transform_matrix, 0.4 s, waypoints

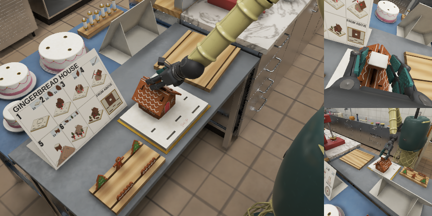R 764 85 188, 71 10 -69, 15 -99 1, 59. Camera 65 692 1082, 48 -44 -76, -68 -73 -1
matrix: 0.684 0.151 0.714 0.764 0.109 -0.989 0.105 0.085 0.722 0.006 -0.692 0.188; gripper: 0.059

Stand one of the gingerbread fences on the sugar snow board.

matrix: 0.683 0.151 0.714 0.718 0.109 -0.988 0.105 0.090 0.722 0.006 -0.692 0.225; gripper: 0.026
